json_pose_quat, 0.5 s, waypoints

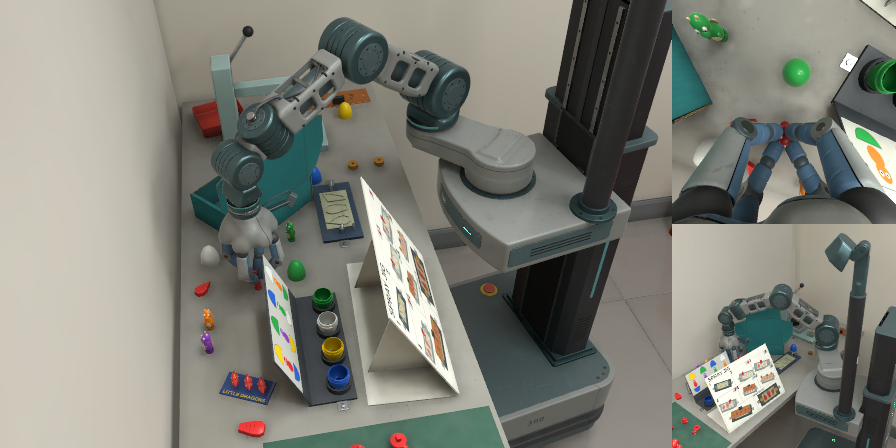R 601 26 49, 0 0 -100, 51 86 0, 12, tips 0 -15 157, 15 0 158, 0 16 158, -14 0 157. Base. Camera 727 990 1026, -22 -71 -67, -94 33 -4
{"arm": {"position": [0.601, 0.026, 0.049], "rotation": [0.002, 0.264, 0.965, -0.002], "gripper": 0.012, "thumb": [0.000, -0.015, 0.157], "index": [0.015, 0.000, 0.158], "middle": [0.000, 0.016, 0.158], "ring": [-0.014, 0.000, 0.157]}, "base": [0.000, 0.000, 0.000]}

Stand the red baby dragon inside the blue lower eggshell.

{"arm": {"position": [0.582, 0.033, 0.129], "rotation": [0.002, 0.418, 0.908, -0.002], "gripper": 0.000, "thumb": [0.000, -0.009, 0.155], "index": [0.007, 0.000, 0.153], "middle": [0.000, 0.007, 0.153], "ring": [-0.007, 0.000, 0.153]}}
